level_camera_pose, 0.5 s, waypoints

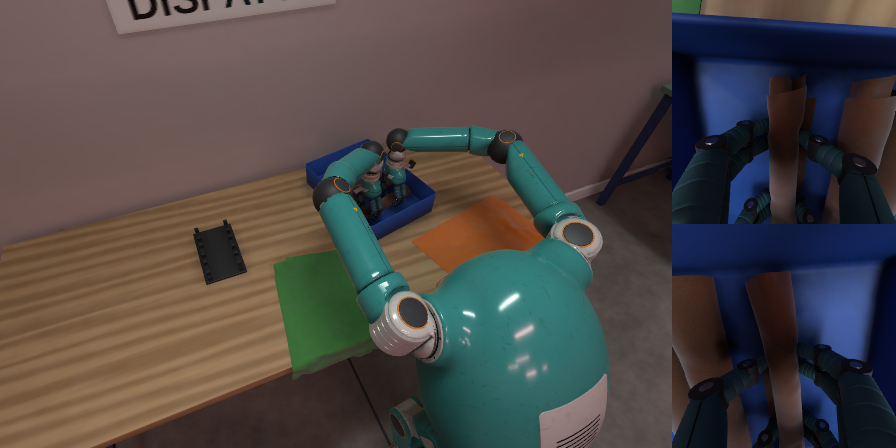R 196 949 1032, 1 100 1, 56 0 -83, 29, tips 0 -24 145, 12 20 146, -12 22 147. L 113 952 971, 1 100 0, -57 0 82, 27, tips 0 23 146, 12 -20 147, -12 -22 147. Base. Camera 977, 1 72 69, 100 -1 0
R549737508501600501556500417029t500500500i500500500m500500500 L528738493501600500443500582027t500500500i500500500m500500500 B500500500

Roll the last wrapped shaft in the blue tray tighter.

R549738508501600500556499417050t500490500i500513500m500511499 L528738493501600500443501582050t500511500i500488500m500490500
